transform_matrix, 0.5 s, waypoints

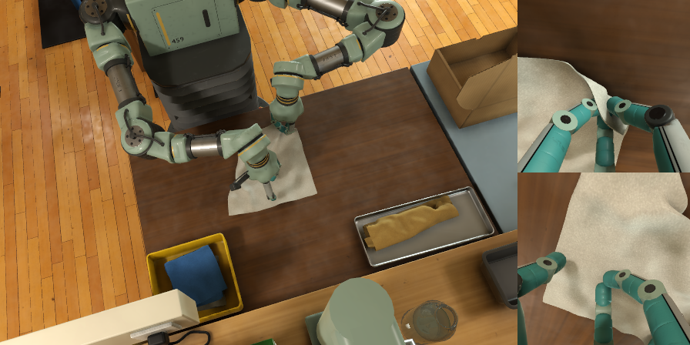R 521 97 843, 0 14 -99, -100 9 1, 30, tips 0 -53 146, 7 4 147, -8 4 147. L 374 190 836, 4 -7 -100, -58 81 -8, 0, tips 0 12 147, 5 -2 149, -5 -1 148. Base. Camera 1003 17 1953, -42 5 -91, 27 96 -7
right matrix: -0.087 -0.996 0.005 0.521 -0.987 0.087 0.137 0.097 -0.137 0.008 -0.991 0.843; gripper: 0.030; thumb: 0.000 -0.053 0.146; index: 0.007 0.004 0.147; middle: -0.008 0.004 0.147
left matrix: -0.815 -0.578 0.039 0.374 -0.579 0.812 -0.069 0.190 0.008 -0.079 -0.997 0.836; gripper: 0.000; thumb: 0.000 0.012 0.147; index: 0.005 -0.002 0.149; middle: -0.005 -0.001 0.148
base: 0.000 0.000 0.000

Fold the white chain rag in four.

right matrix: 0.082 -0.996 -0.022 0.511 -0.977 -0.085 0.194 0.177 -0.195 0.006 -0.981 0.855; thumb: 0.000 -0.052 0.147; index: 0.008 0.004 0.147; middle: -0.007 0.004 0.147
left matrix: -0.815 -0.578 0.039 0.374 -0.580 0.812 -0.069 0.189 0.009 -0.079 -0.997 0.837; gripper: 0.034; thumb: 0.000 -0.011 0.133; index: -0.028 0.016 0.120; middle: 0.028 0.016 0.121
